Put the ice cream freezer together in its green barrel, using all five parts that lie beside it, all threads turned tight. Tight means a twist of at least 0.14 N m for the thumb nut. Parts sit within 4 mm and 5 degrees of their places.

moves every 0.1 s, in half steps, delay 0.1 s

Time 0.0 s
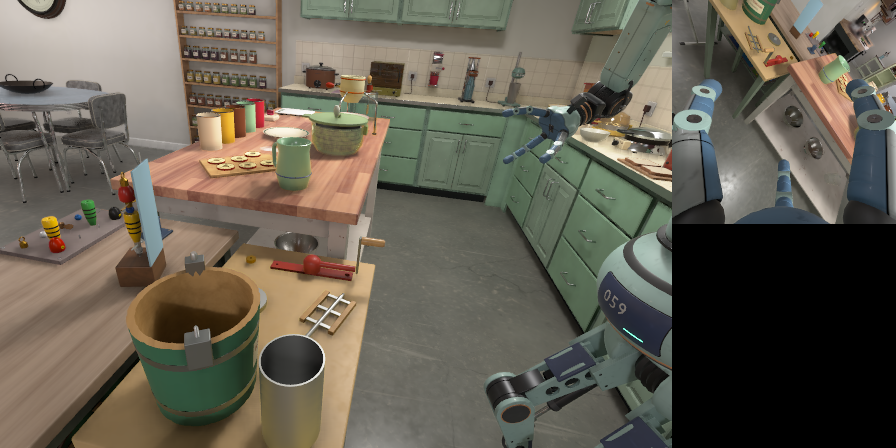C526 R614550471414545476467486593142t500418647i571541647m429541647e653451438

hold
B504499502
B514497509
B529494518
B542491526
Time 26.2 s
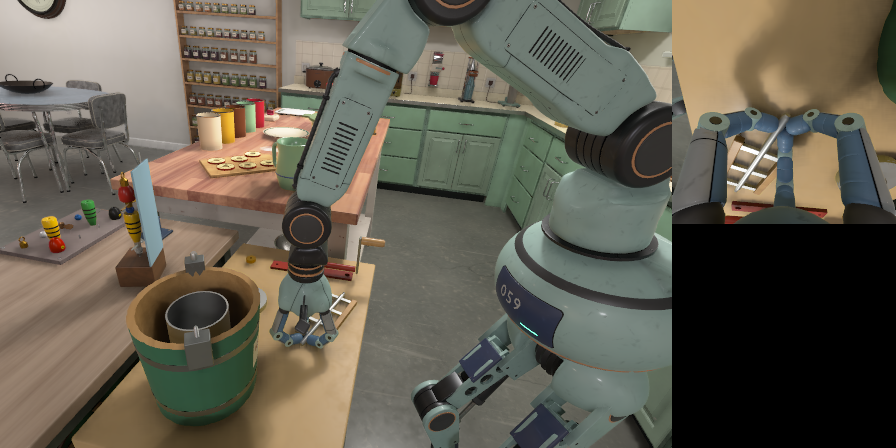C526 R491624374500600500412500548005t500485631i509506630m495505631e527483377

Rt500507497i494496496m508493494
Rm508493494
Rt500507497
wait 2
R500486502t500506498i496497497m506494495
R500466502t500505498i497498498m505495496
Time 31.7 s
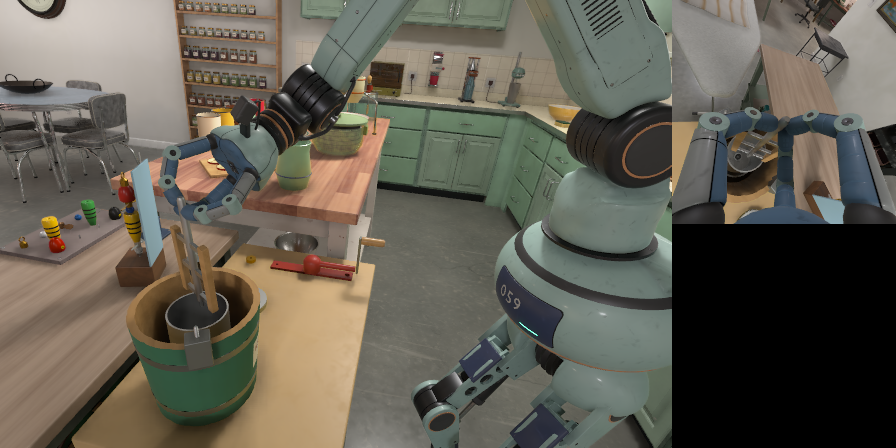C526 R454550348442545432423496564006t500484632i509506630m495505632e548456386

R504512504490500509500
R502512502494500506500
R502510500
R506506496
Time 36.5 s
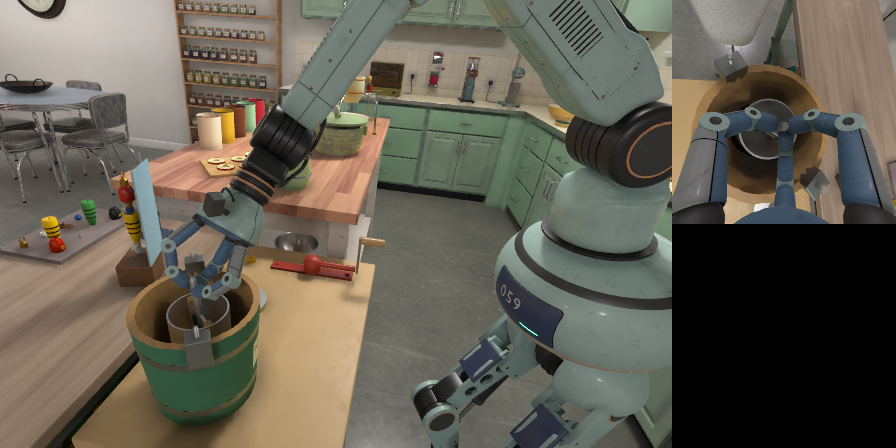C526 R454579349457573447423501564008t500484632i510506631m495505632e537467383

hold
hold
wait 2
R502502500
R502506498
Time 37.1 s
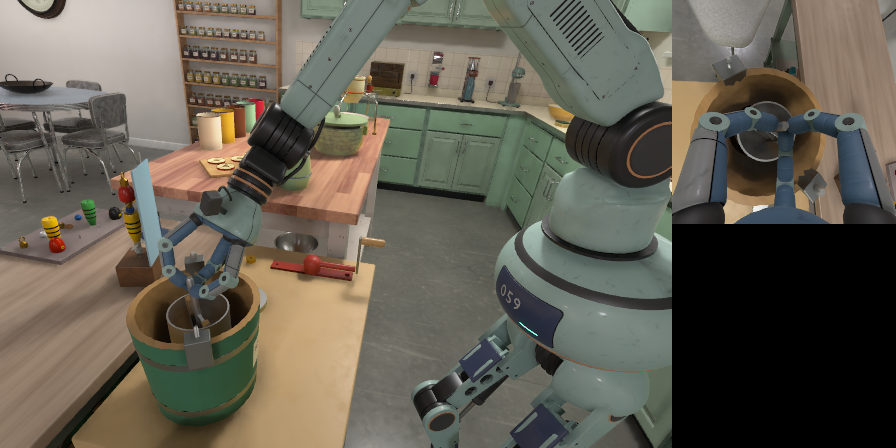C526 R453579349457573447423501564008t500484632i510506631m495505633e537467383

R500508500
R500510500502500498500
R502510502504500494500
R500500500500500500500
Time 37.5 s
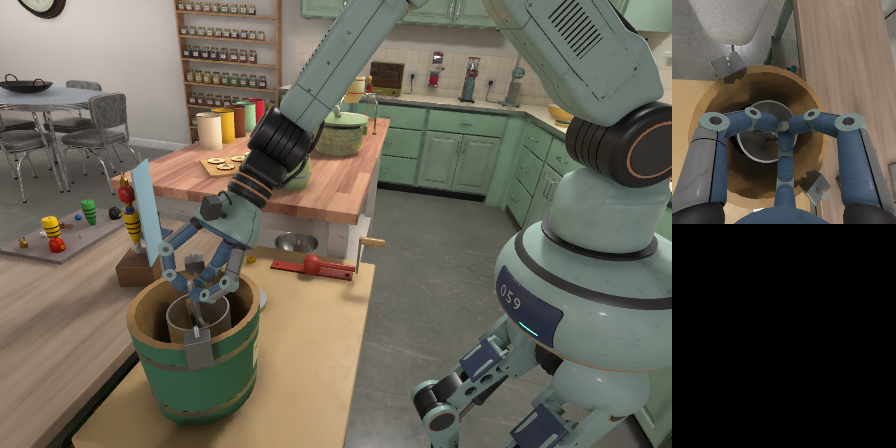C526 R453581349457574448423501564007t500484632i510506631m496505632e536468383

hold
hold
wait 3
R500496500
R502492502
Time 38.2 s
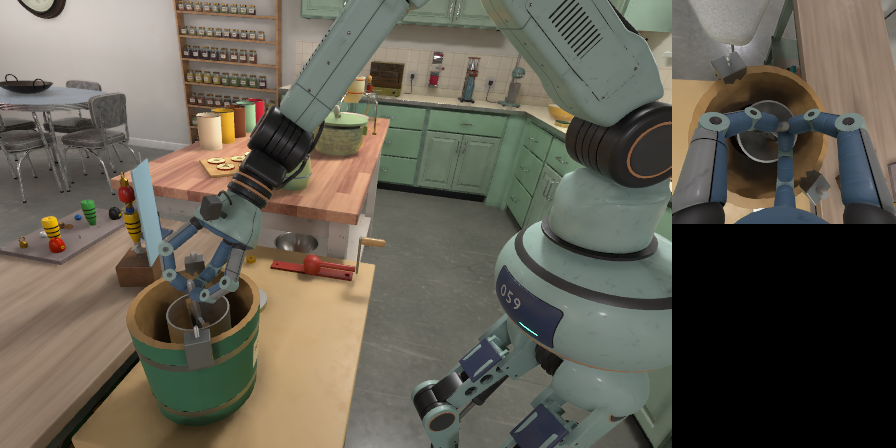C526 R453580349457573447423500564007t500484632i510506631m495505632e536468383

R506492506
R509492510498500500500
hold
R502500504
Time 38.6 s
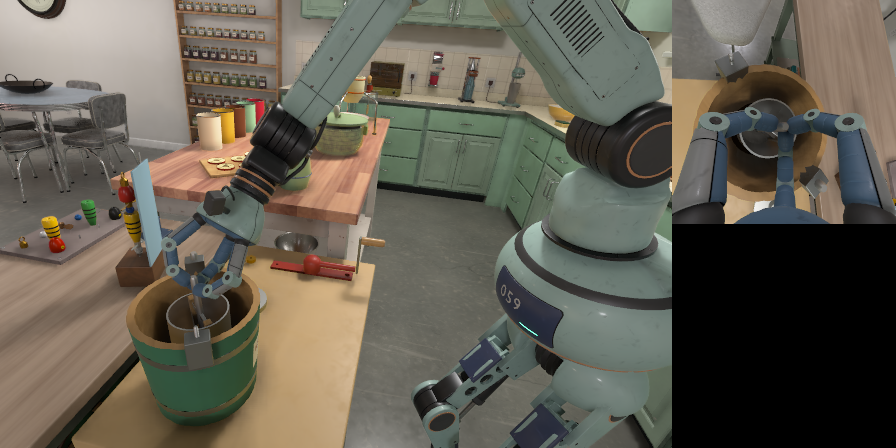C526 R454579350457573447423501564008t500484632i510506631m495505633e537467383

hold
R500500500
hold
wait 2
R500500500500502500500
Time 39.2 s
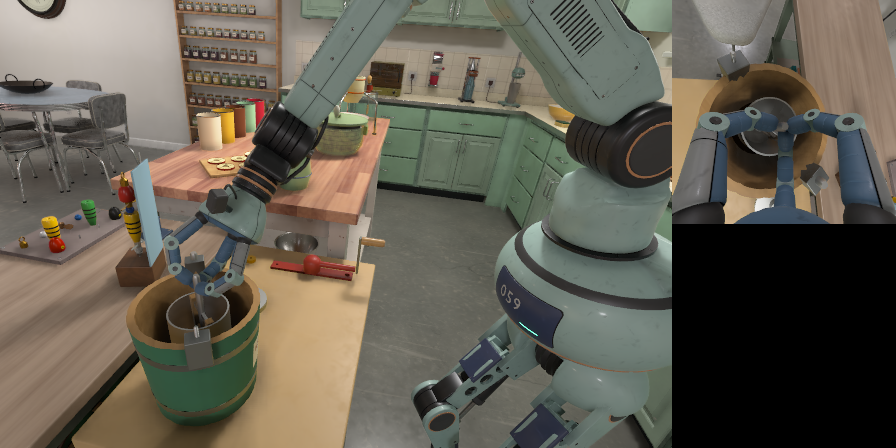C526 R454579350457573447423501564008t500484632i510506631m495505633e537467384

R500504500
R500508500
R500510500
R500508500504500496500
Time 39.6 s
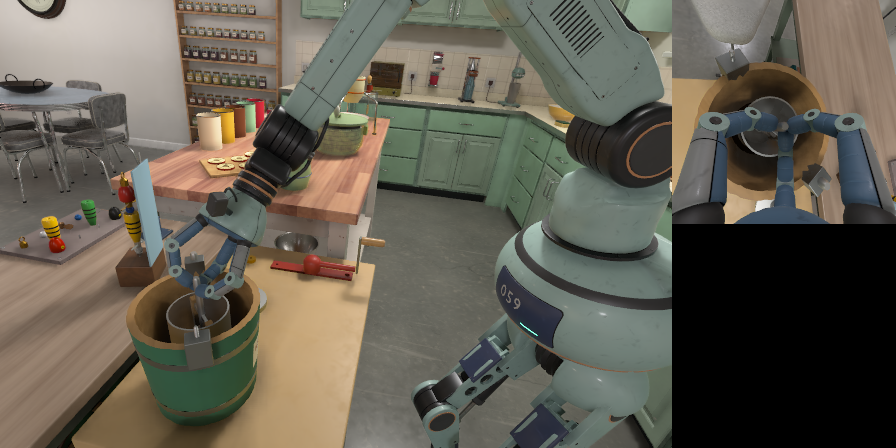C526 R454580350456573447424501565008t500484632i510506631m495505633e537467383

R500508500508500494500
R498508498508500492500
R498508498508500492500
hold
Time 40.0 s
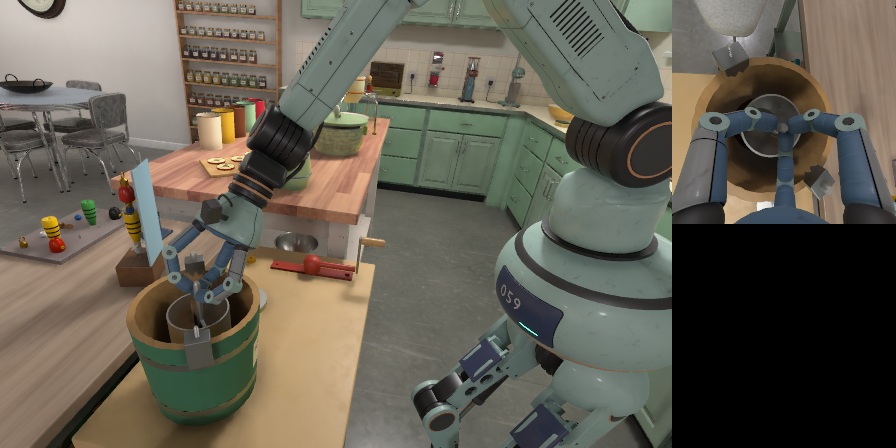C526 R454582350459577451424501565008t500484632i510506631m495505633e536468382

R500502500502500498500
hold
hold
R502502498506500494500t500502499m500497499
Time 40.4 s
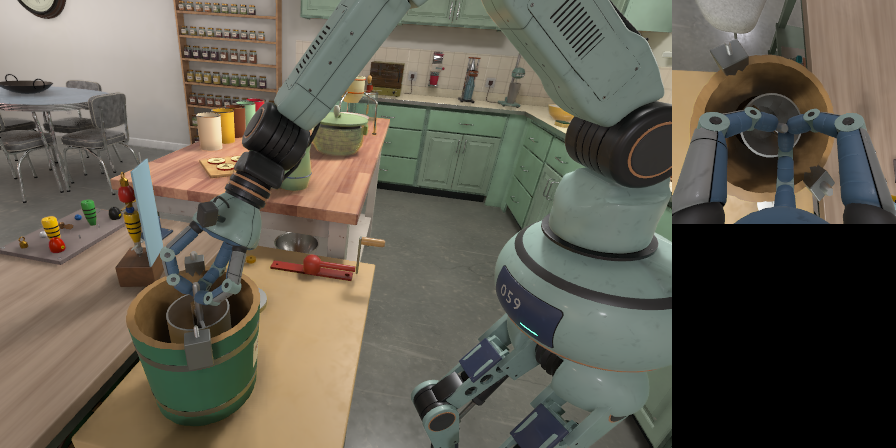C526 R454582350460579452424501564007t500484632i510506631m495505632e536468382

R500498498513500489500t500501500m500499500
R500484498510500491500t500499500i501501500m499500500
R500468504t500496500i503502500m497501500
R501454518502504494500t500495499i505503500m495502499
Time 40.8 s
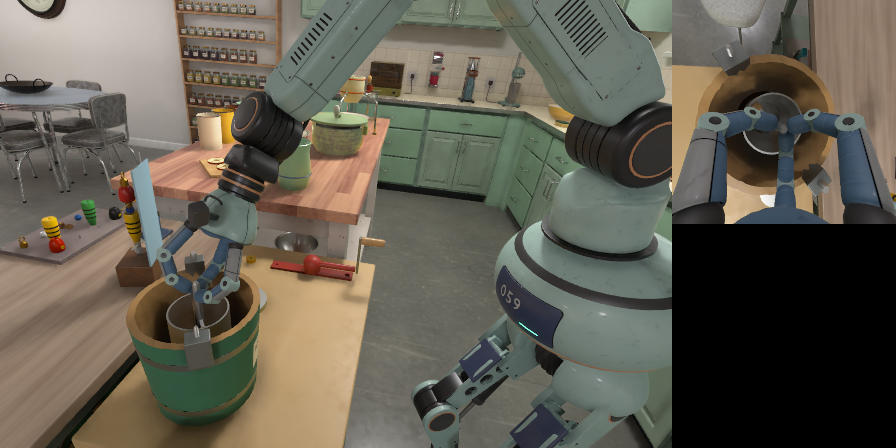C526 R454581350465583457424501564009t500483633i511507631m494506633e537467380

R502450536504510490500t500487501i511506501m483508500
R505460566507518482500t500492500
R509476593509526474500t500496500i507504501
R510498611511534471500m495502500
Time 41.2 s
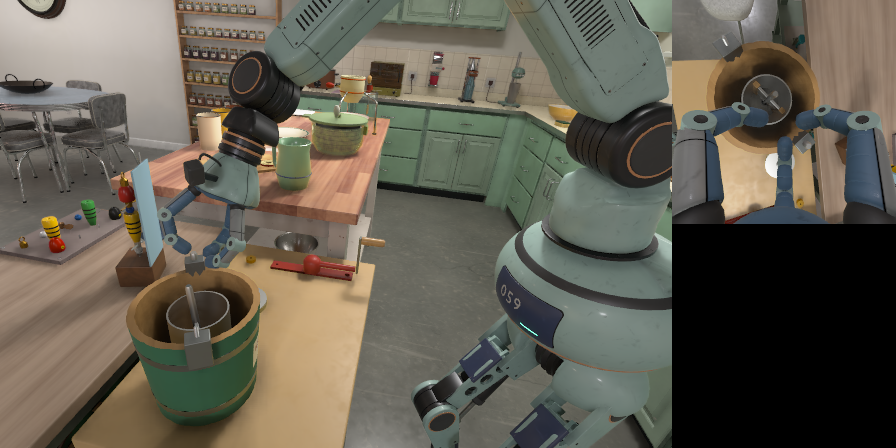C526 R455571360469588464430505572034t500472633i521512632m480513632e541462383

R510518615515542475500m498500500
R511544607517548485500
R509564597518550495500
R508584581518548493500
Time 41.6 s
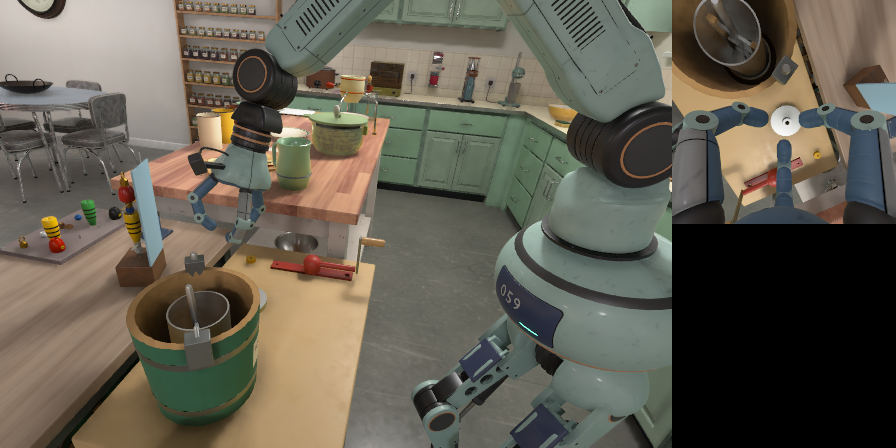C526 R457577384474595482457505590037t500473633i523513632m477513632e541463389

R505596560517542483500
R500596536513530473500
R499586518510520466500
R500566508506512470500
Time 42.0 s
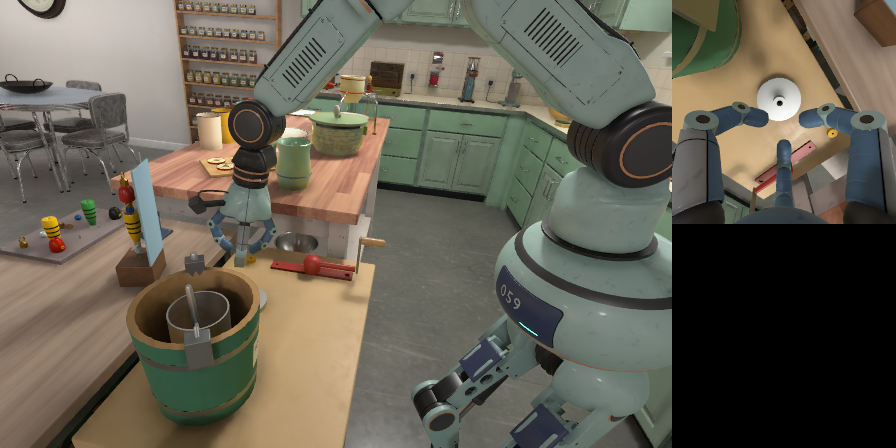C526 R458597396486599498483500598037t500473633i523513632m477513632e532474391

R500544502501504478500
R500522498
hold
R500500498500500500500
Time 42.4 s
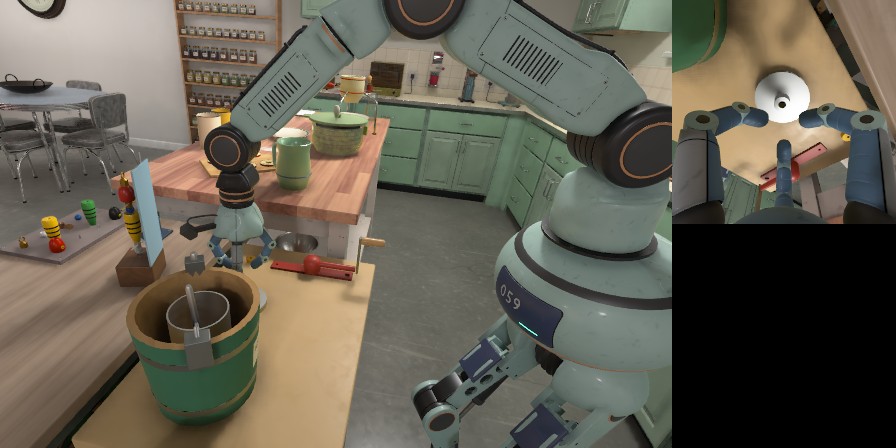C526 R458605397500600500486500599037t500473633i523513632m477513632e525486391

hold
hold
R502522500
R502544498
R502562498
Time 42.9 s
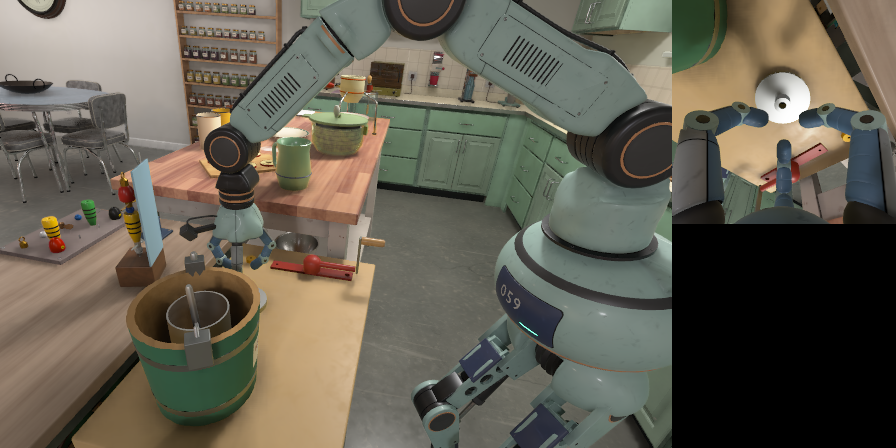C526 R458606397500600500486500599037t500473633i523513632m477513632e524487391

R502564500
R502554500
R500532500
R500516500
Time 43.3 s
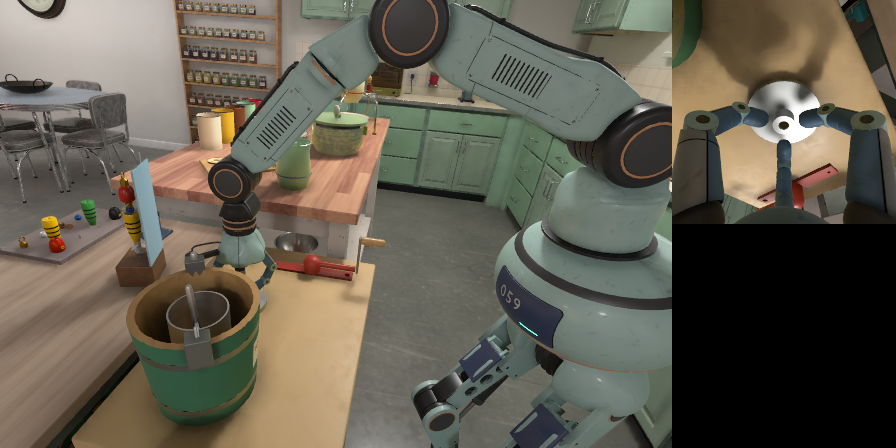C526 R459619396500600500486500599037t500473633i523513632m477513632e521496391

hold
hold
hold
Rt500506500i496498500m504498500
hold
